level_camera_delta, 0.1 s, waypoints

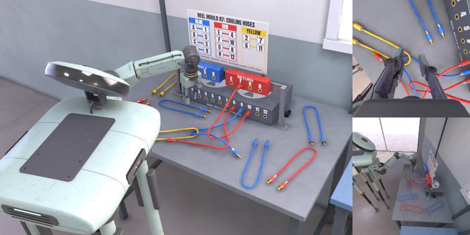R -46 1027 1516, -9 98 19, 88 -1 48, 30. Base. Camera 1210, -7 60 80, 99 11 0

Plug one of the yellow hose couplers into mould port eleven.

R400550490499444500500 B500500500
